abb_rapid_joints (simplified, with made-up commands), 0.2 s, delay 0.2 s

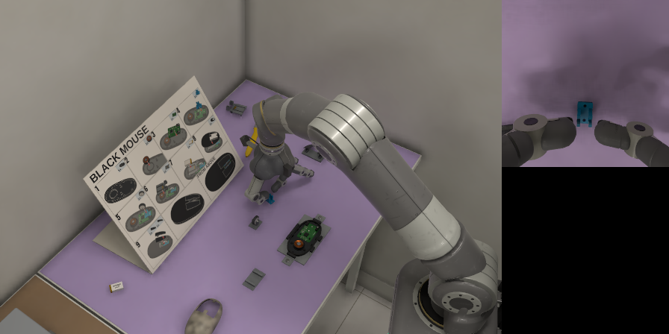R joints 1 39 -40 105 18 56 47, 510 -287 29, 0 0 -100, -51 -86 0, 15, tips 0 -20 158, 30 125 156, 0 18 160, -30 124 158. Torso joints 676. Base. Camera 285 685 1220, 19 -65 -74, -96 -28 0
MoveAbsJ [1.1,38.9,-40.4,105.4,18.2,56.1,47.5], v10, fine, tool0;
g_MoveTo 15.0;
Set_thumb [0.0,-20.2,157.6];
Set_index [30.3,125.3,156.4];
Set_middle [0.0,18.0,159.9];
Set_ring [-30.3,123.7,158.0];
Set_torso [675.9];
Set_base [0.0,0.0,0.0];

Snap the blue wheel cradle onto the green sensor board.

MoveAbsJ [1.6,39.7,-39.7,105.8,19.4,54.8,47.2], v20, fine, tool0;
g_MoveTo 15.1;
Set_thumb [0.0,-20.2,157.8];
Set_index [30.3,124.6,156.6];
Set_middle [0.0,18.0,160.3];
Set_ring [-30.3,125.4,157.0];
